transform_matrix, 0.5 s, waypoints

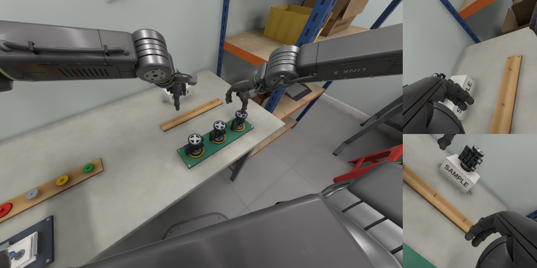R 464 -236 894, 0 0 -100, 95 30 0, 57, tips 12 4 104, 20 73 105, 6 73 105, -8 34 55, -18 33 50. L 501 -41 933, 1 -1 -100, -94 35 -1, 64, tips 13 -1 105, 20 -77 106, 6 -78 106, -8 -34 55, -18 -33 50. Base. Camera 124 -19 1225, 59 -15 -80, -25 -97 0
right matrix: -0.304 0.953 0.000 0.464 0.953 0.304 -0.003 -0.236 -0.003 -0.001 -1.000 0.894; gripper: 0.057; thumb: 0.012 0.004 0.104; index: 0.020 0.073 0.105; middle: 0.006 0.073 0.105; ring: -0.008 0.034 0.055; little: -0.018 0.033 0.050
left matrix: -0.351 -0.936 0.010 0.501 -0.936 0.351 -0.006 -0.041 0.002 -0.012 -1.000 0.933; gripper: 0.064; thumb: 0.013 -0.001 0.105; index: 0.020 -0.077 0.106; middle: 0.006 -0.078 0.106; ring: -0.008 -0.034 0.055; little: -0.018 -0.033 0.050
base: 0.000 0.000 0.000

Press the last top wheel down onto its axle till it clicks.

right matrix: -0.305 0.952 -0.011 0.464 0.952 0.305 -0.008 -0.236 -0.004 -0.013 -1.000 0.892; gripper: 0.054; thumb: 0.014 0.007 0.105; index: 0.020 0.074 0.105; ring: -0.008 0.034 0.056; little: -0.018 0.033 0.051
left matrix: -0.351 -0.936 0.009 0.501 -0.936 0.351 -0.005 -0.041 0.002 -0.010 -1.000 0.932; gripper: 0.065; index: 0.020 -0.077 0.105; middle: 0.006 -0.077 0.106
